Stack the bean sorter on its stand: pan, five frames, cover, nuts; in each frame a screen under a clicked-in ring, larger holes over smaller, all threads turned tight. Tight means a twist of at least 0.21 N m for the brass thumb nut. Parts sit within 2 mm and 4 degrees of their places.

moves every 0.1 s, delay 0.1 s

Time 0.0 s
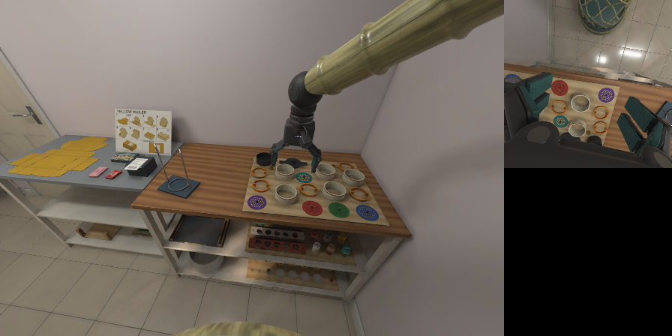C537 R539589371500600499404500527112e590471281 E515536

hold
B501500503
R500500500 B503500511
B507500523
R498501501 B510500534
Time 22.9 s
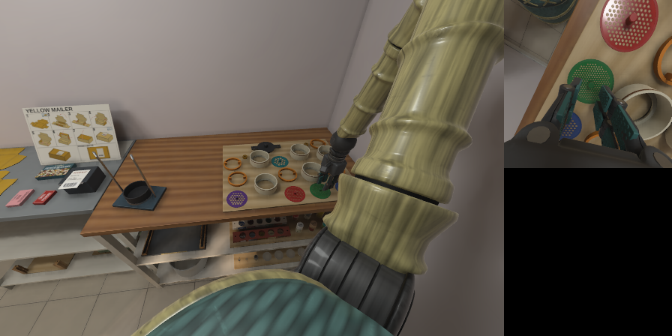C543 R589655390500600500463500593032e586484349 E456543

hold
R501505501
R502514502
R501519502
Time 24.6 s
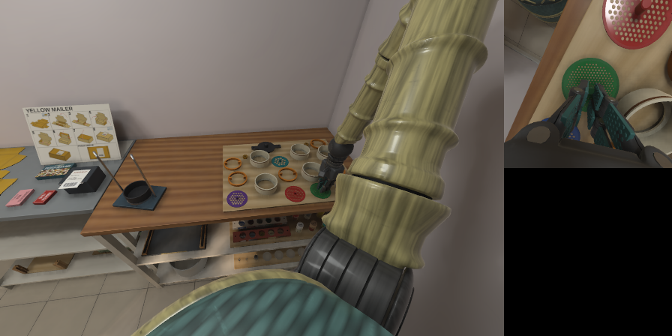C543 R590660390500600500463500593011e586487351 E456543

R498463510e485478481
R497474525e475489500
R495490540e479504517
R496500548e489513521
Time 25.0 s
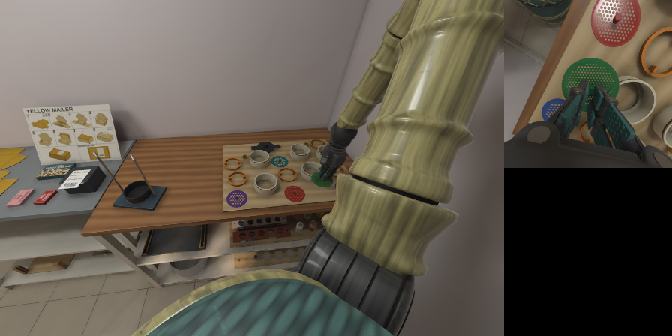C543 R589647399500600500463500593011e579482351 E456543

R498503546e495515519
R497503534e499514516
R495503524
R496502511
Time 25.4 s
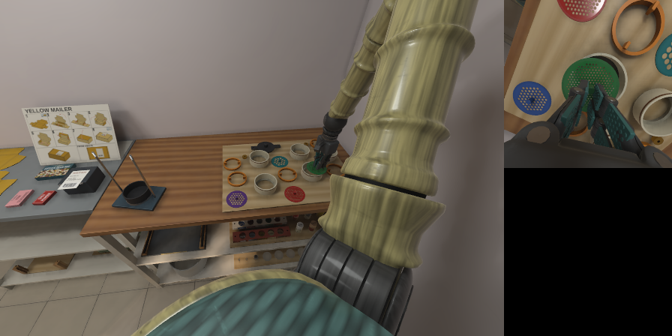C543 R587650416500600499463501593011e575488356 E456543

hold
hold
hold
hold
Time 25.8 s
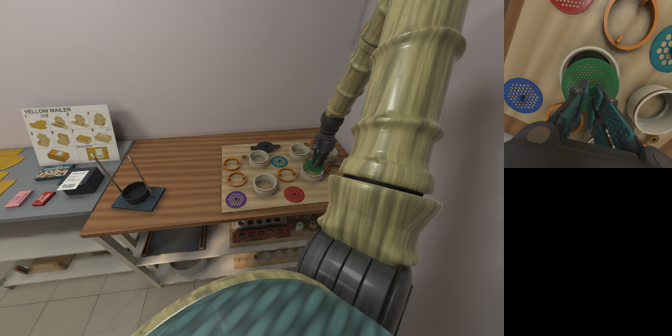C544 R586650417500600500463500593011e574487356 E456543

hold
hold
R502503502
hold
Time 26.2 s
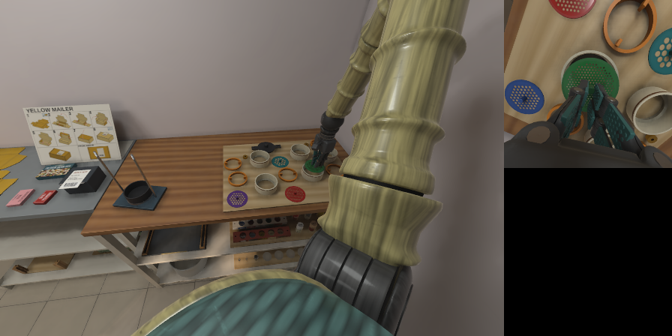C543 R587649419500600500463500593011e577488359 E456543

hold
hold
hold
hold
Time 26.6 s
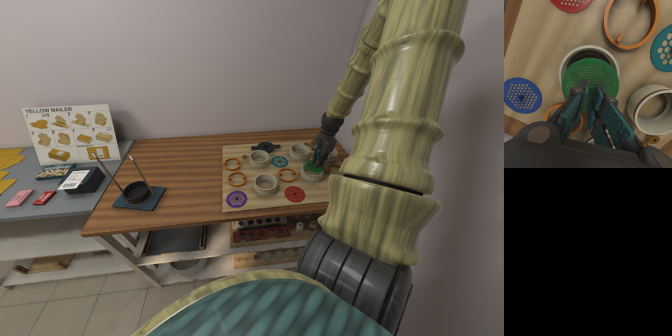C543 R587651418500600500463500593011e575488357 E456543

hold
hold
hold
hold
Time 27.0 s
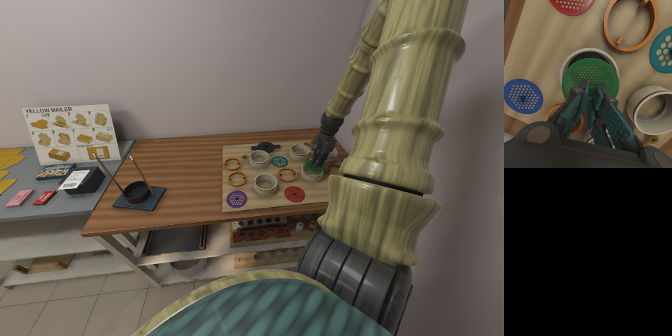C543 R587650418500600500463500593011e576488358 E456543

hold
hold
hold
hold
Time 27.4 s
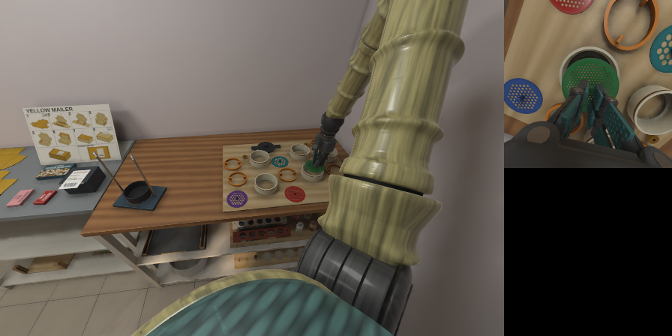C543 R587651419500600500463500593011e576489358 E456543

hold
R498497498
R498496497
hold
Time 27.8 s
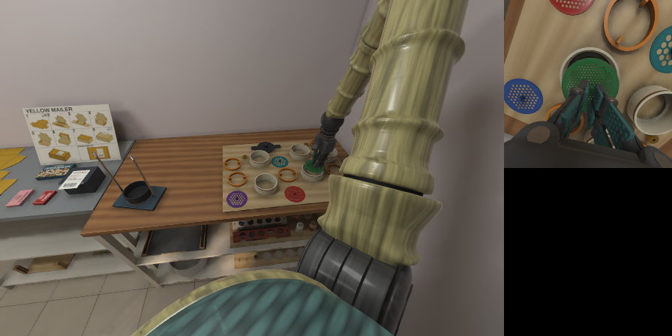C543 R587650418500600500463500593011e576488358 E456543

hold
hold
hold
hold
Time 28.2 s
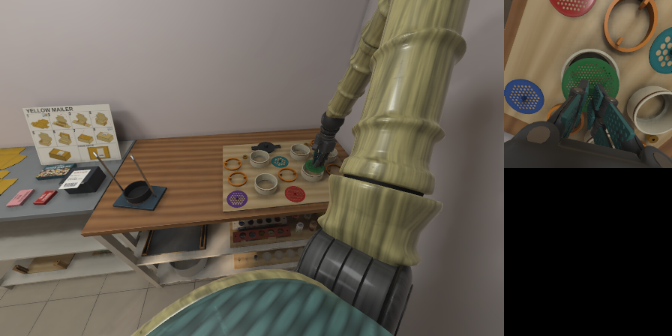C543 R587650418500600500463500593011e577488358 E456543

hold
hold
R499499499
hold
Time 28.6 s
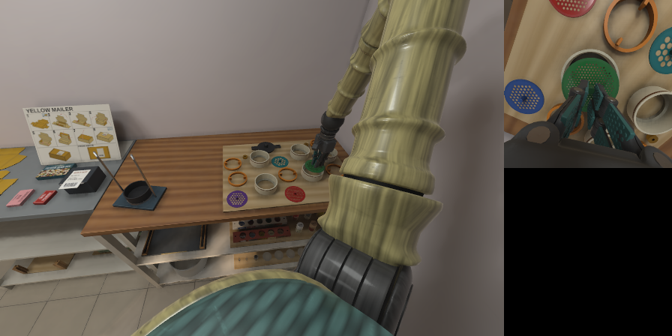C543 R587649418500600500463500593011e577488358 E456543

hold
hold
hold
hold
hold
